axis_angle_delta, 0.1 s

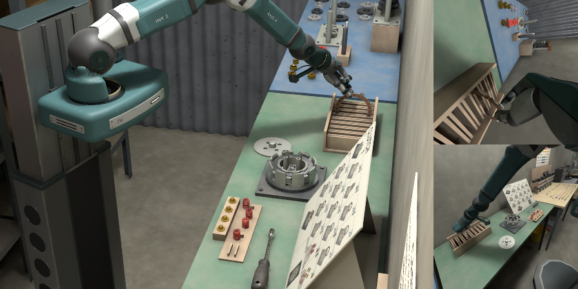R 437 666 125, 65 13 -75, -26 96 -5, 4, tips 16 33 124, 16 61 125, 7 44 74. Base. Camera 1182 -1097 1041, -50 71 -50, 83 56 -2

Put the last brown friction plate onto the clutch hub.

position: 0.4 0.0 -0.4; rotation: 0.19 -0.21 -0.96 0.2; gripper: 0.5; thumb: 0.0 0.0 0.0; index: 0.0 0.0 0.0; middle: 0.0 0.0 0.0
base: 0.0 0.0 0.0
